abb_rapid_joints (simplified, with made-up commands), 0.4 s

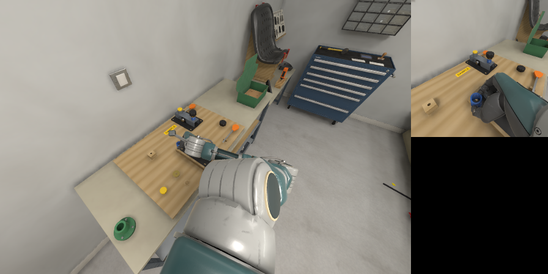R joints -35 35 24 125 3 -64 103, 376 -455 165, 56 8 -82, 15 -99 1, 15, tips 15 25 124, 16 66 125, 6 45 63, -10 43 56, -22 42 50. Torso joints 812. Base. Head -68 49. Camera 79 -78 751, 24 -61 -75, -93 -37 0
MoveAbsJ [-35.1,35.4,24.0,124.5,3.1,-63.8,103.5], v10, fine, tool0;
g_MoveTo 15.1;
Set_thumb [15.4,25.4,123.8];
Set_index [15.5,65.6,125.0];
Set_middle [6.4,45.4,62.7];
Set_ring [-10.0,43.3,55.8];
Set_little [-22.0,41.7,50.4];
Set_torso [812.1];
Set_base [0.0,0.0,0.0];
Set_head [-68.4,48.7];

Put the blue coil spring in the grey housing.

MoveAbsJ [-51.5,28.8,40.0,130.0,9.0,-58.1,101.5], v300, fine, tool0;
g_MoveTo 0.0;
Set_thumb [16.1,35.2,121.4];
Set_index [17.3,55.3,122.4];
Set_middle [6.4,45.5,62.6];
Set_ring [-10.2,43.5,55.6];
Set_little [-21.6,41.8,50.3];
Set_base [-0.1,-0.1,0.0];
